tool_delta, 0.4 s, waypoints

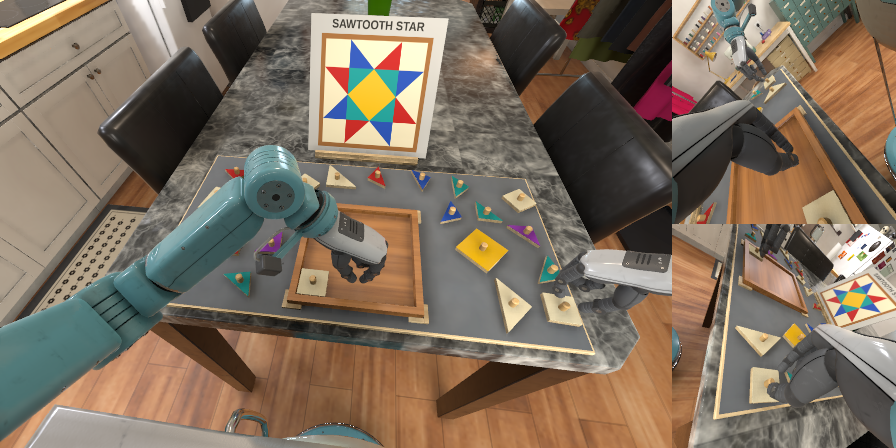R 377 449 206, 0 100 0, -74 -1 68, 10, tips 15 29 124, 15 65 125, 6 43 74. L 36 437 239, 3 100 0, -100 3 5, 0, tips 15 -37 125, 16 -56 126, 6 -43 74. Base. Camera 1417, 0 78 62, 100 0 0

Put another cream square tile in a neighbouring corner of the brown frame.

R498500502500500495501t500500500i500499500m500500500 L494509500500500497501t500504500i500495500m500500500 B500500500
